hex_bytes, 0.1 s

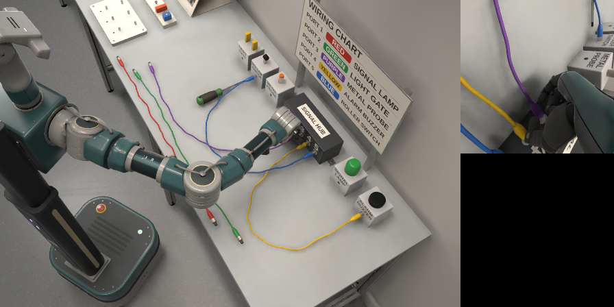R 222 1270 827, 63 77 1, -48 38 79, 13, tips 17 27 107, 17 68 108, 6 43 74, -10 41 66, -21 39 61. Base. Camera 1300, 0 86 52, 100 0 0

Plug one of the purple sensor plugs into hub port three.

7EF7E576D7F981C814DBF800800800800800800800800800800800800800800800800800800
